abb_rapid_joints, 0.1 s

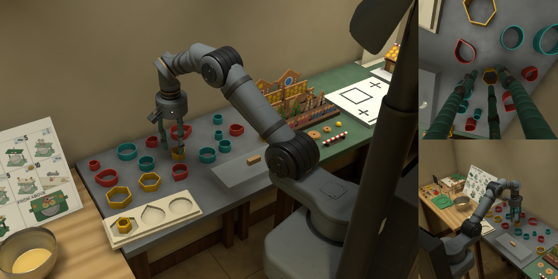R joints 2 -3 50 68 -20 73 19, 678 5 63, -1 0 -100, 62 78 0, 53. Torso joints 722. Base. Camera -233 677 944, 59 -53 -61, -68 -73 -2
MoveAbsJ [2.2,-3.4,49.8,68.4,-20.2,73.4,19.2], vmax, fine, tool0;
g_MoveTo 53.1;
Set_torso [722.4];
Set_base [0.0,0.0,0.0];

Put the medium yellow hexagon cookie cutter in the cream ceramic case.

MoveAbsJ [3.0,-2.6,52.0,65.7,-20.5,73.7,19.0], vmax, fine, tool0;
Set_base [0.0,-0.2,0.0];
